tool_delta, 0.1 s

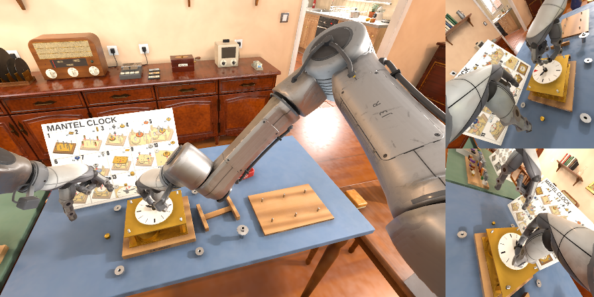R -187 497 385, -7 100 4, -86 -9 50, 2, tips 18 39 122, 19 65 123, 7 49 68, -11 46 60. L -342 462 370, 2 100 4, -49 4 -87, 62, tips 10 2 134, 16 -104 136, 6 -47 80, -11 -43 71. Base. Camera 636, 0 61 79, 100 0 0

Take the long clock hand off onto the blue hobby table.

R527448512500500496498t500504498i501495498m500499500r500500500 L537462503502500500488t501491500i500510499m500500500r500500500 B500500500
